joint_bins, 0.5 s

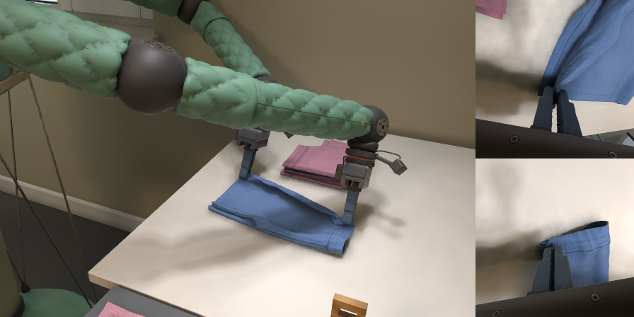R joints 71 -9 -101 34 70 -92 57, 919 99 28, -8 -45 -89, -15 -88 45, 3. L joints 53 54 -80 105 83 -67 38, 650 237 26, -15 -32 -93, -12 -93 34, 8. Torso joints 780. Base. Camera 903 -763 622, -23 85 -47, 96 26 0

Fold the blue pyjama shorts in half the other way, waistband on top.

128 126 129 126 128 129 128 64 128 130 128 128 127 127 128 63 128 128 128 128
